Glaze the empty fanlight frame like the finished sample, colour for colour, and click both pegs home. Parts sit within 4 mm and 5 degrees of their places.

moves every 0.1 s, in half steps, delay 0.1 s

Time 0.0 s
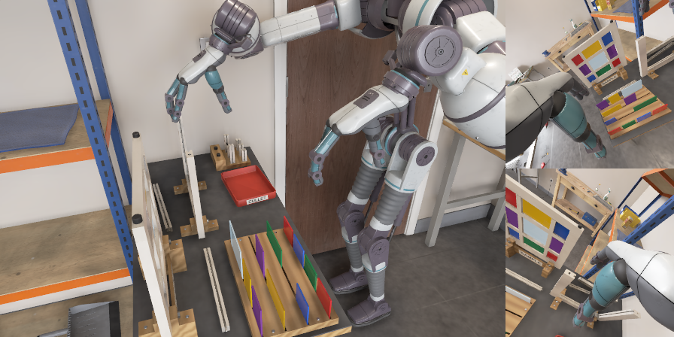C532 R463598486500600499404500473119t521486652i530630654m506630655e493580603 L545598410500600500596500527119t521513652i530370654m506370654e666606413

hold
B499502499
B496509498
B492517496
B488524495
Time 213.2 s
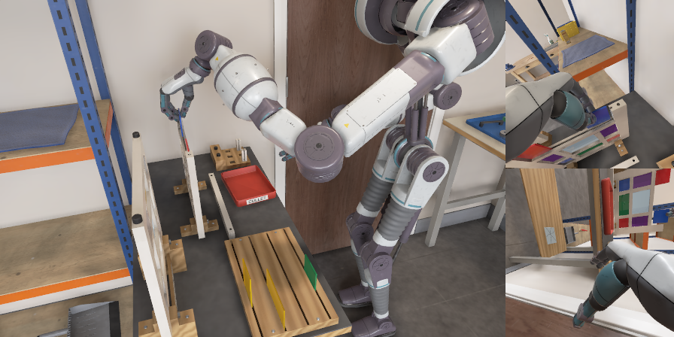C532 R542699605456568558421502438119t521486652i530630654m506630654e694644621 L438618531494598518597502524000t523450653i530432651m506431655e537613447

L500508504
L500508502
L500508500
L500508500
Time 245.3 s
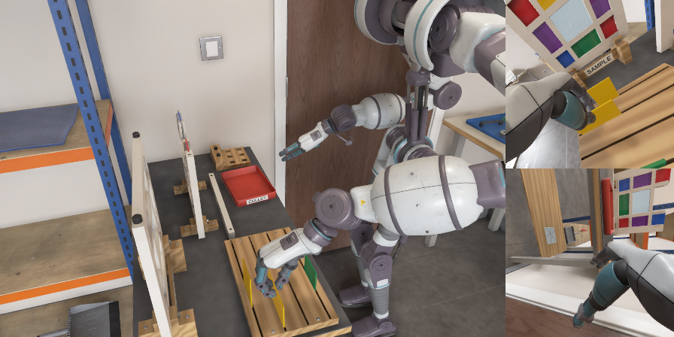C532 R542699605456568558421502438119t521486652i530630654m506630654e694645621 L507672404490599498596510526000t523448652i530430652m507429656e636571375

L487422542m500513493
L481426564
L474428575500502498500
L472428581
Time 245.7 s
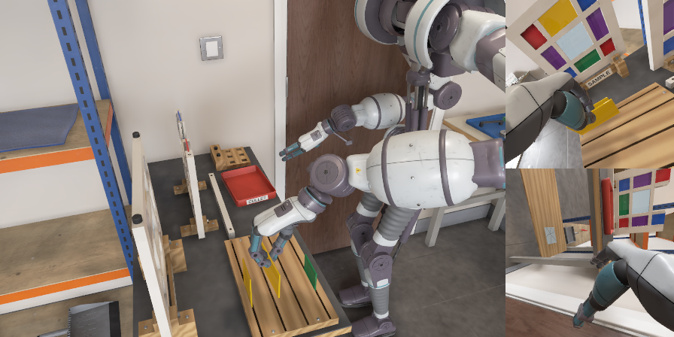C532 R542699605456568558421502438119t521486652i530630654m506630654e694644621 L503656416490600498596510525000t523448652i530429652m506431654e634571375

L470432585500502496500e462556509
L468434587500502496500
L464438587500502496500
L464444589502502496500
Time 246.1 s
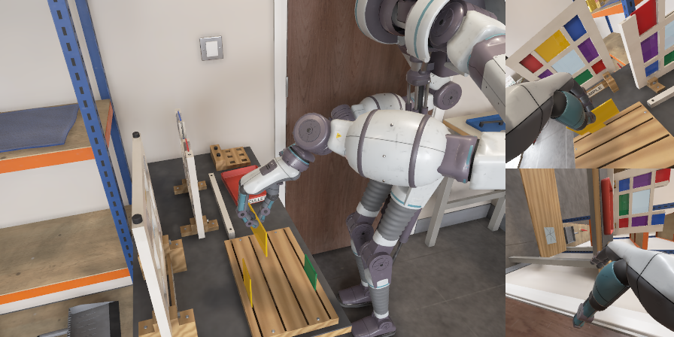C532 R542699605456568558421502438119t521486652i530630654m506630654e694645621 L497642434493600498597507524000t523448652i530429652m506431654e624585378

L462442589502504496500
L462440589500504496500
L460442589
L456444589500502496500
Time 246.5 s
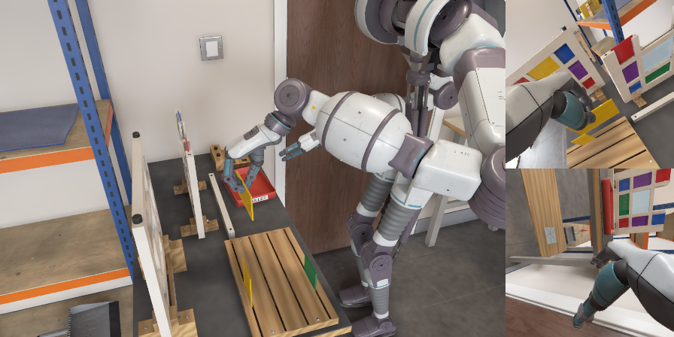C532 R542699605456568558421502439119t521486652i530630654m506630654e694645621 L489629453495600499597505522000t523448652i530429652m506431654e604600386

L452446587
L448448585e383526560
L446452585e385516562
L442452583500502498500e389508568
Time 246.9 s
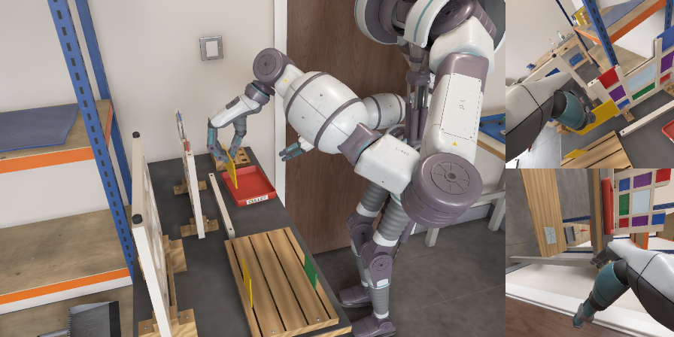C532 R542699605456568558421502439119t521486652i530630654m506630654e694645621 L478618472497600499598503521000t523448652i530429652m506431654e579606399

L438452583e393502572
L434454581
L434460581
L434456579
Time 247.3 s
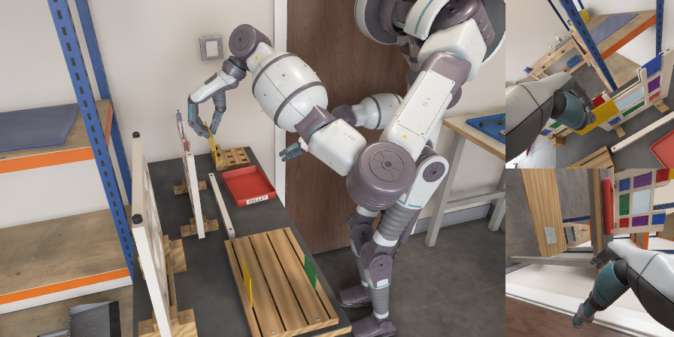C532 R542699605456568558421502439119t521486652i530630654m506630654e694644621 L464608489498600499598502521000t523448652i530429652m506431654e556606415

L434456579
L434460579498500502500
L439464571
L447474561e449474557
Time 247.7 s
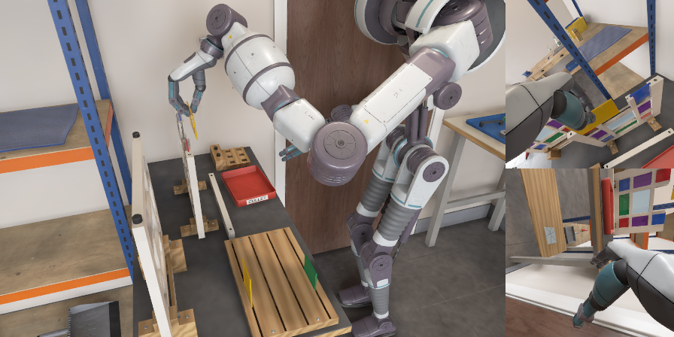C532 R542699605456568558421502439119t521486652i530630654m506630654e694645621 L450600505498600499598502520000t523448652i530429652m506431654e539601432

L463496537
L478518516
L490524500
L496512498
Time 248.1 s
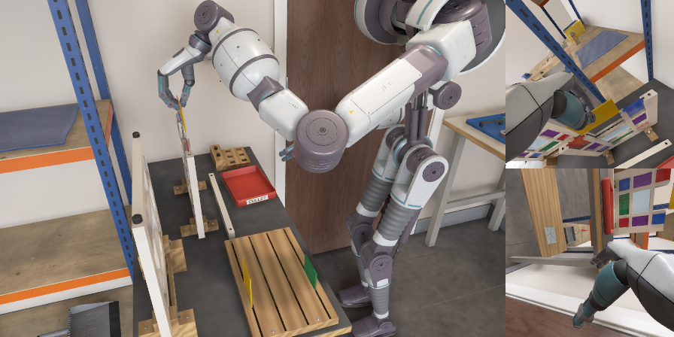C532 R542699605456568558421502438119t521486652i530630654m506630654e694644621 L444602511498600498598502521000t523448652i530429652m506431654e535600437

hold
hold
hold
hold
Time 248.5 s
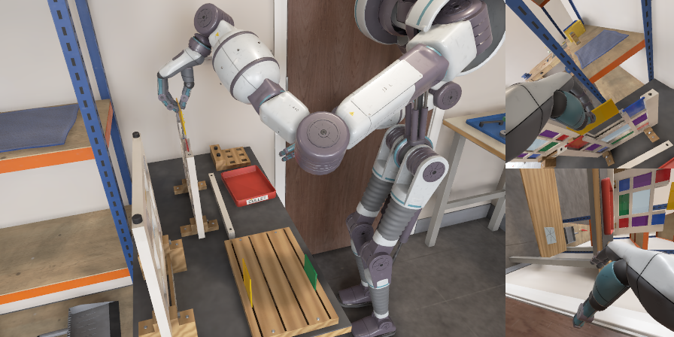C532 R542699605456568558421502438119t521486652i530630654m506630654e694645621 L443602511498600499598503521000t523448652i530429652m506431654e536600437

hold
L504506500502502504500
L506510502504504508500
L506512500
L504508498
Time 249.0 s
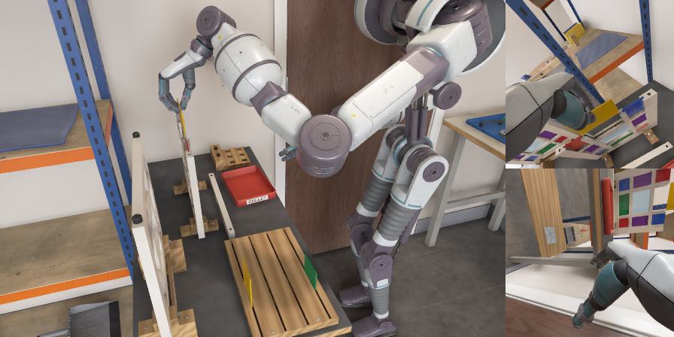C532 R542699605456568558421502438119t521486652i530630654m506630654e694644621 L444603511494600500598506519000t523448652i530429652m506431654e538603435

L500506500
L498508500
L500508500
L502506500502500500500
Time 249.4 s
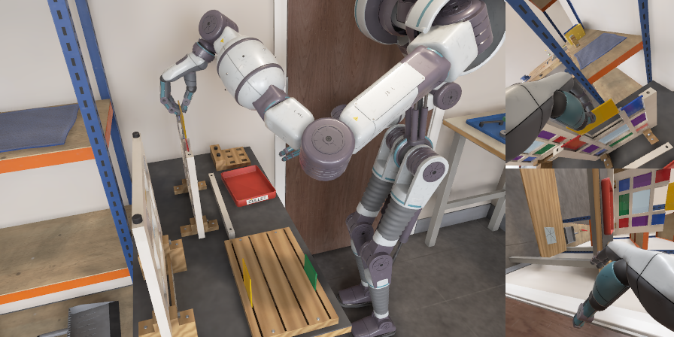C532 R542699605456568558421502438119t521486652i530630654m506630654e694644621 L444605511494600500598506519000t523448652i530429652m506431654e539604435

L502506498504500502500
L500508498
hold
hold
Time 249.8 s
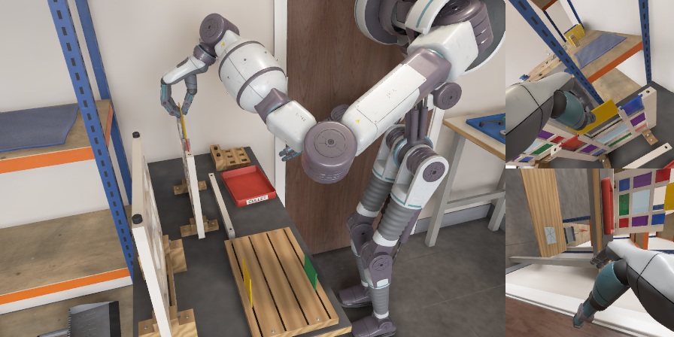C532 R542699605456568558421502438119t521486652i530630654m506630654e694644621 L444607510493600502598506519000t523448652i530429652m506431654e540605434

hold
hold
hold
L500510498
L498524498
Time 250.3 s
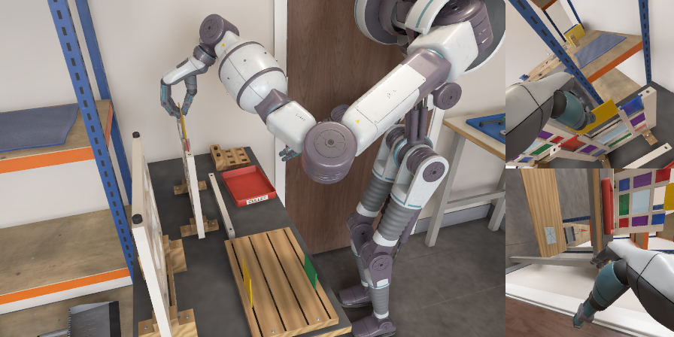C532 R542699605456568558421502438119t521486652i530630654m506630654e694645621 L444607511493600502598506519000t523448652i530429652m506431654e540605434

L498542500502500500500
L498550500
L500546500
L502530500e510508492
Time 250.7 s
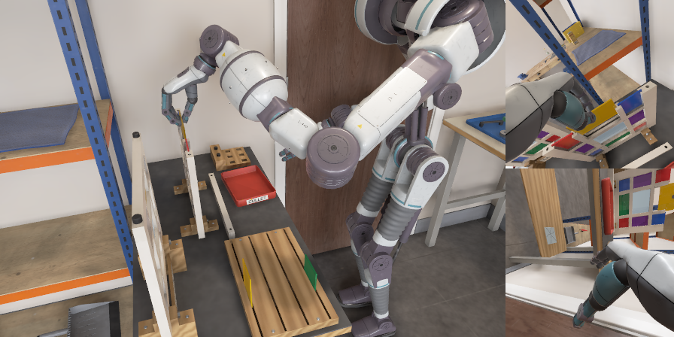C532 R542699605456568558421502438119t521486652i530630654m506630654e694644621 L444616510493600503598506519000t523448652i530429652m506431654e543610434

L502518500
L502512500
L500508500
L500508500
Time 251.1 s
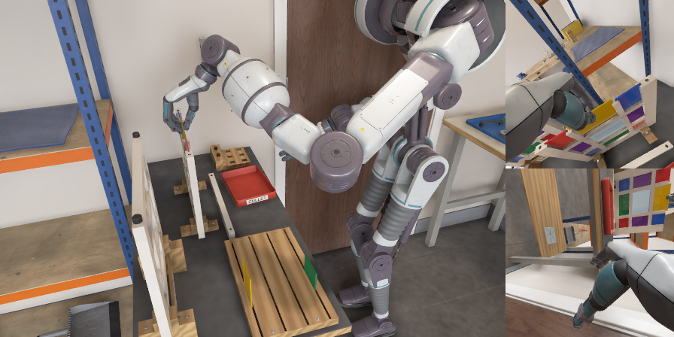C532 R542699605456568558421502438119t521486652i530630654m506630654e694644621 L444620511493600503598506519000t523448652i530429652m506431654e544611433

L500508500
L500508498
hold
L500500500
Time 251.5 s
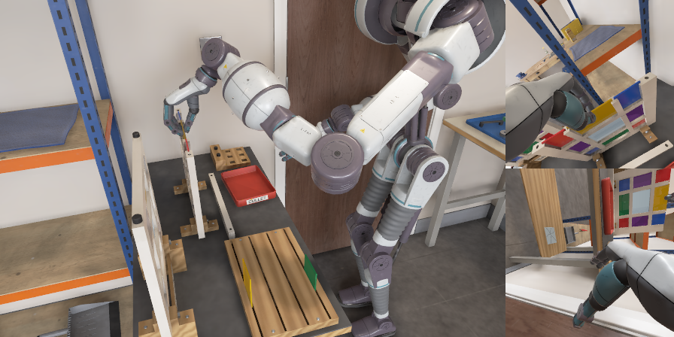C532 R542699605456568558421502438119t521486652i530630654m506630654e694644621 L444622510493600503598506519000t523448652i530429652m506431654e545612433

hold
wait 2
Lt500513501i499493500m500492500
Lt503511500m501492500
Lt504511499i498493499m501492499
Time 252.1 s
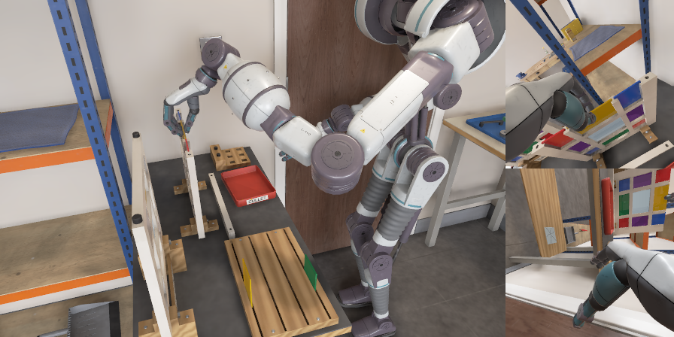C532 R542699605456568558421502438119t521486652i530630654m506630654e694644621 L444622510493600503598506519008t524454652i529426651m506426654e545612433

L500500500t500515500i500493499m501492499
Lt497511501i501491502m499492501
Lt496508501i501495502m499494501
Lt497502501i501499502
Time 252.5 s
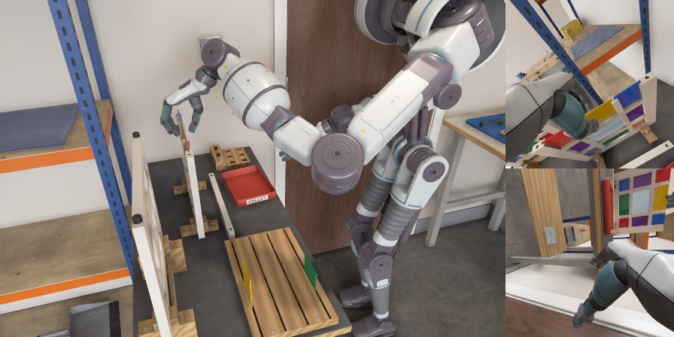C532 R542699605456568558421502438119t521486652i530630654m506630654e694644621 L444622510493600503598506519031t523468653i529416653m506417654e545612433

Li500501501
Li500500502
hold
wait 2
L500484500
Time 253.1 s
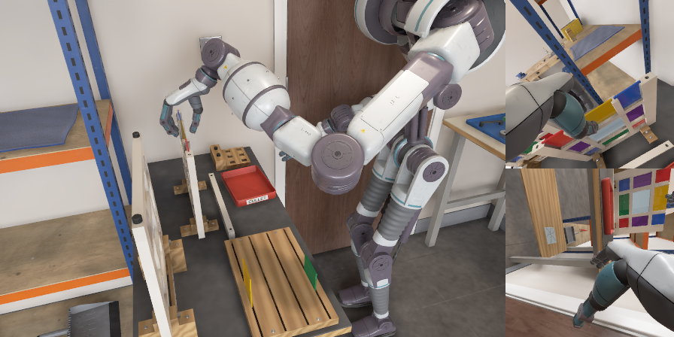C532 R542699605456568558421502438119t521486652i530630654m506630654e694644621 L444622510493600503598506519031t522468653i530416655m506416654e545612433

L502468500
L512456502
L526464507
L548492511
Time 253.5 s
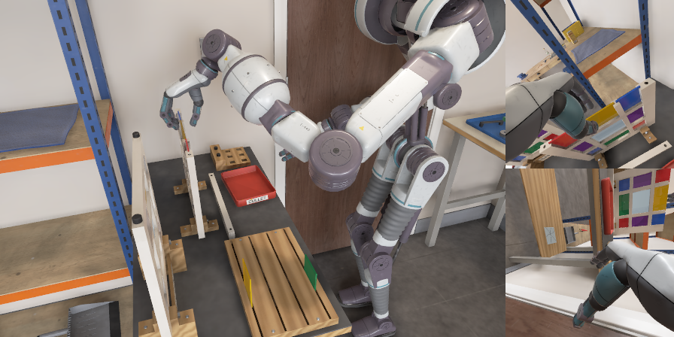C532 R542699605456568558421502438119t521486652i530630654m506630654e694645621 L447614511493600503598506519031t522468653i530416655m506416654e543609433

L568524515
L578552516e536534483
L576566516500498498500e540536483
L556582509500498496500
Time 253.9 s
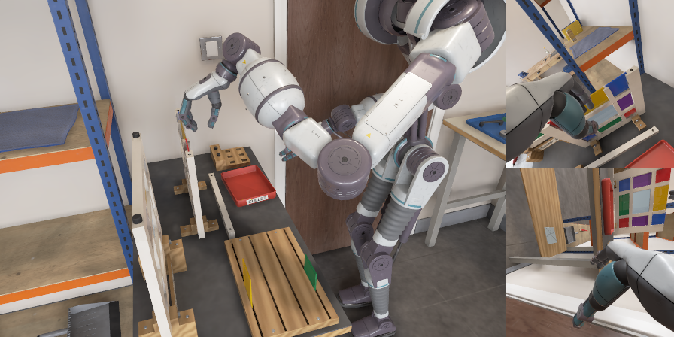C532 R542699605456568558421502438119t521486652i530630654m506630654e694645621 L462623514493600503598507520031t522468653i530416655m506416654e551616429

L534598503500498494500
L516606498498496494500
L508608494498496496500e534536497
L504608492498496496500e534532497
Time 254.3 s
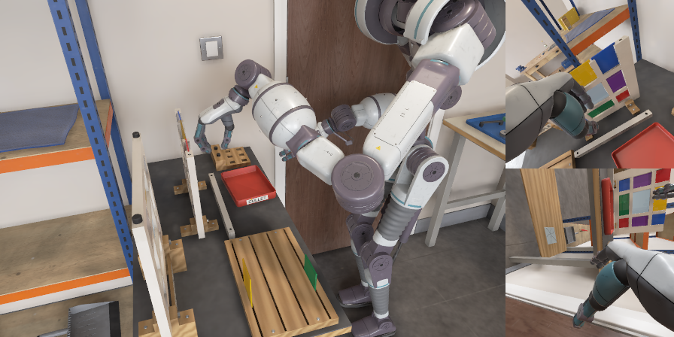C532 R542699605456568558421502438119t521486652i530630654m506630654e694644621 L467645514496600502598503522031t522468653i530416655m506416654e559625429

L502606490500494496500e532532501
L496604490500496496500e530530505
L494606490498496496500e528530509
L494598492e524526508
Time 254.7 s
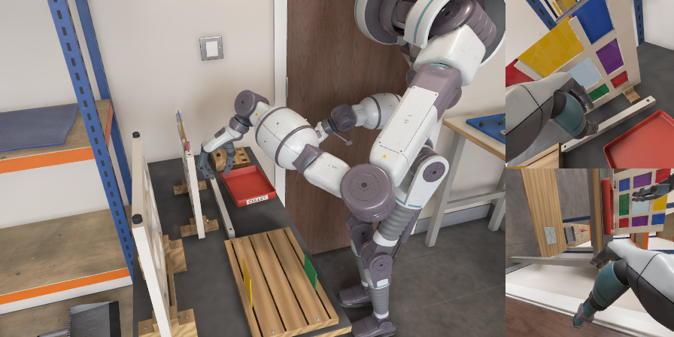C532 R542699605456568558421502438119t521486652i530630654m506630654e694645621 L467668512500600501597500525031t522468653i530416655m506416654e565632430

L496586494500498500500e520524508
L498564498500498500500e516520506
L498540500e510512506
L500522500
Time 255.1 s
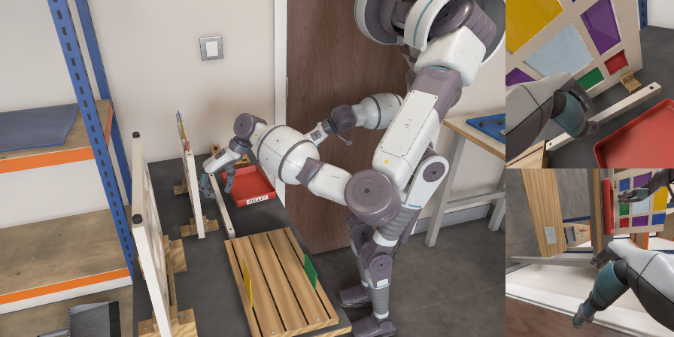C532 R542698605456568558421502438119t521486652i530630654m506630654e694645621 L466682511500600501596500527031t522468653i530416655m506416654e568636431

L502512500
L500504500
hold
hold
hold
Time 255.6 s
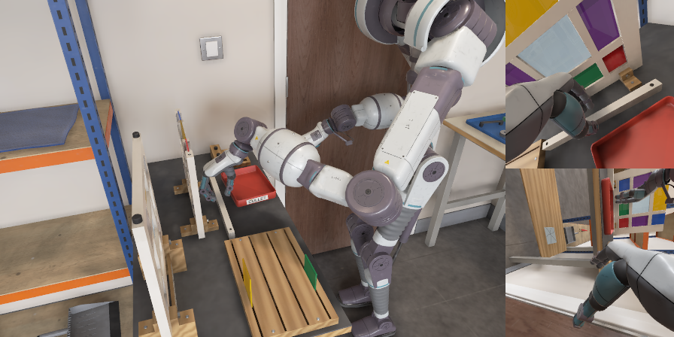C532 R542699605456568558421502438119t521486652i530630654m506630654e694645621 L466684511500600501596500527031t522468653i530416655m506416654e569636431

hold
L500508500
L498516500
L500524500
L500526500
L500526502
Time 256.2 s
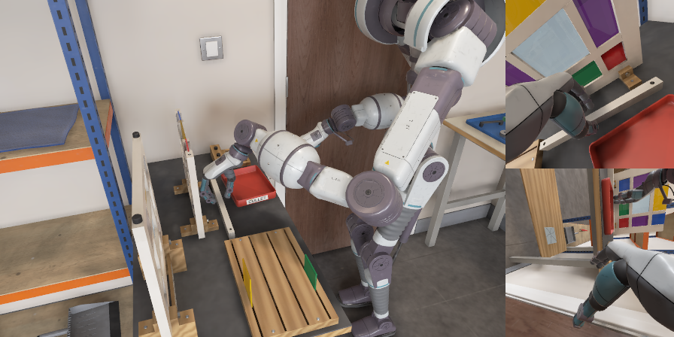C532 R542699605456568558421502438119t521486652i530630654m506630654e694644621 L466688511500600501596500527031t522468653i530416655m506416654e570638432

L500520502
L500512500
hold
hold
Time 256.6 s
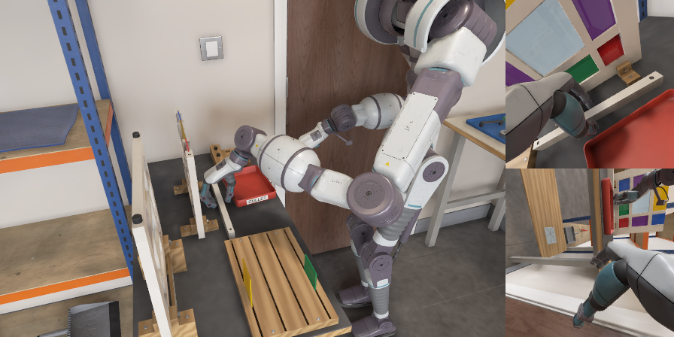C532 R542699605456568558421502438119t521486652i530630654m506630654e694645621 L466691511500600501596500527031t522468653i530416655m506416654e571639433

hold
Lt500483499i500509500m500509500
hold
Lt501482498m500508500
Lt502483497i500505499m500505500
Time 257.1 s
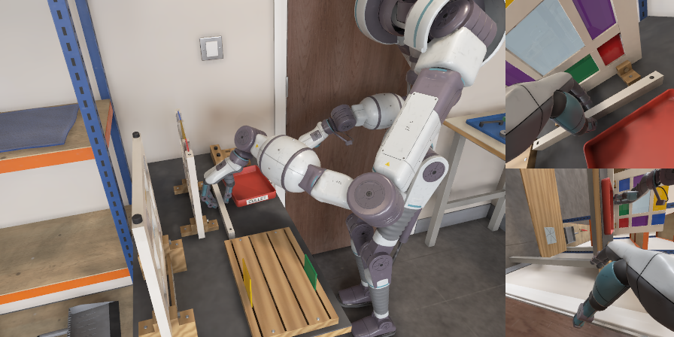C532 R542699605456568558421502438119t521486652i530630654m506630654e694645621 L466691511500600501596500527016t521458654i530422655m506422655e571638433

Lt502477494i501508498m500508498
Lt502474492i501511497m500511497
Lt502472490i500515496m500515495
Lt501471490i499516495
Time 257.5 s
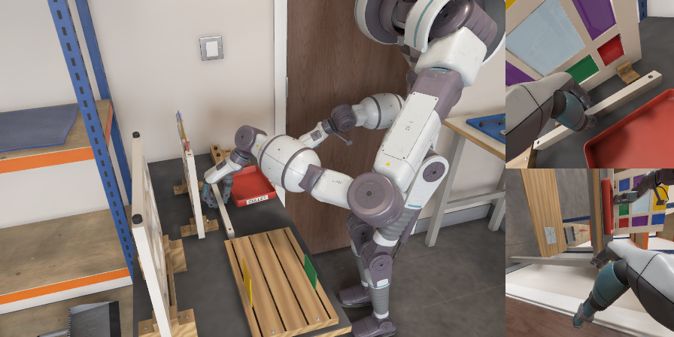C532 R542699605456568558421502438119t521486652i530630654m506630654e694644621 L466691511500600501596500527013t522455654i531422656m505422656e571638433

hold
hold
hold
hold
L500486498
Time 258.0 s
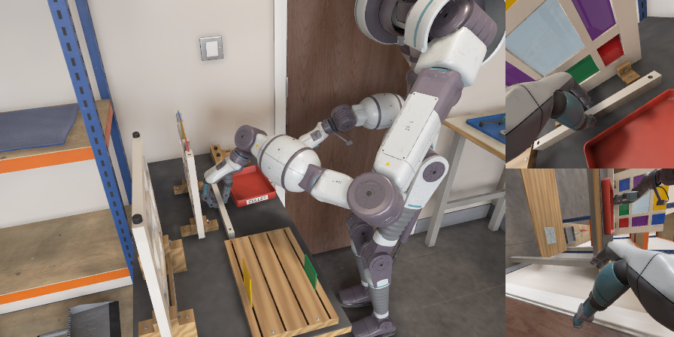C532 R542699605456568558421502438119t521486652i530630654m506630654e694644621 L466691511500600501596500526013t521455655i530422656m505422656e571638433

L500466498
L500442500e482480490
L504424504e478474490
L506406506e476474492
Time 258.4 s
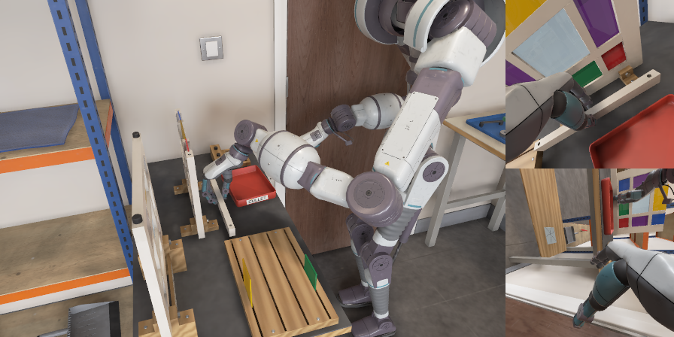C532 R542699605456568558421502438119t521486652i530630654m506630654e694644621 L466680511500600501596500527013t521455655i530422656m505422657e568635431

L508394508e474472493
L512392510500502498500e470470495
L510388510e464468499
L508388510e460466503
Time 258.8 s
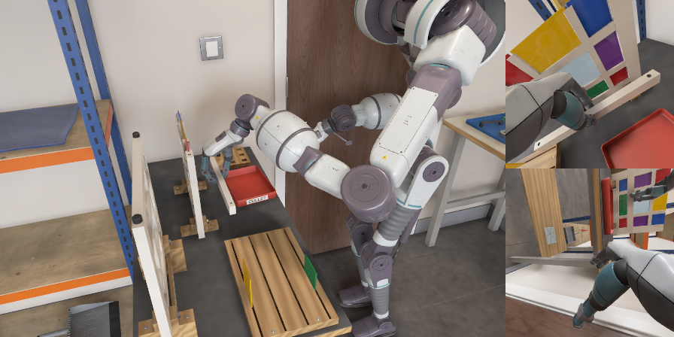C532 R542699605456568558421502438119t521486652i530630654m506630654e694645621 L468660513500600501597500526013t521455655i530422656m505422657e562629430

L506390510e458466507
L494388508e454460511
L480392504e450456515
L462396499e446452517
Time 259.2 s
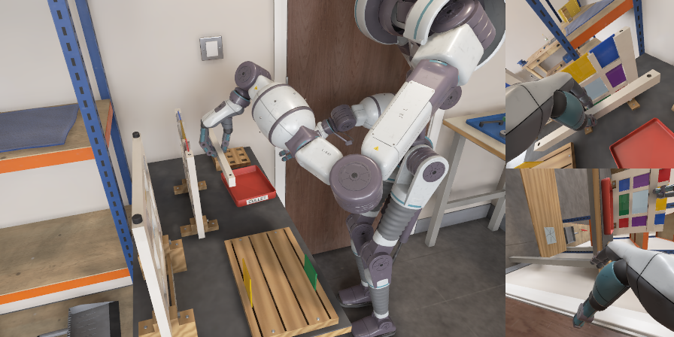C532 R542699605456568558421502438119t521486652i530630654m506630654e694645621 L468636515500600501597500526013t521455655i530422656m505422657e553621431

L446406493e446450519
L430416489e448448521
L422424486
L426436486
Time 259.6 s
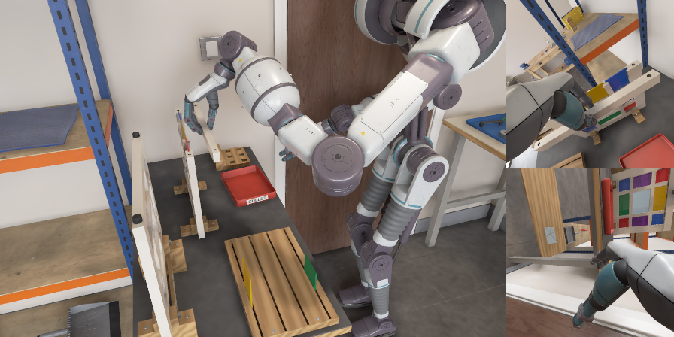C532 R542699605456568558421502438119t521486652i530630654m506630654e694645621 L455617513501600501597499526013t521455655i530422656m505422657e541610436

L436450487
L456482491
L478510496
L494522498
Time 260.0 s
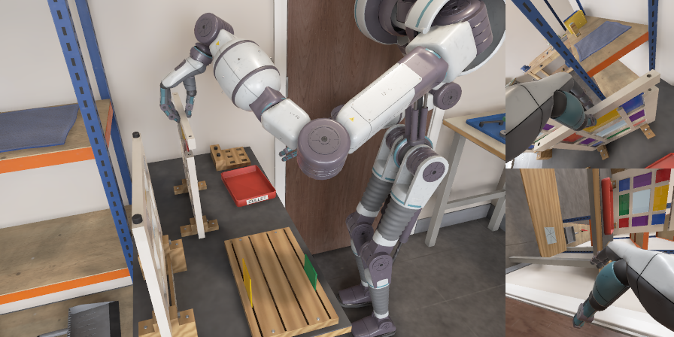C532 R542699605456568558421502438119t521486652i530630654m506630654e694644621 L444609511501600501597499526013t521455655i530422656m505422657e537605439

L498510498
L500502500
hold
hold
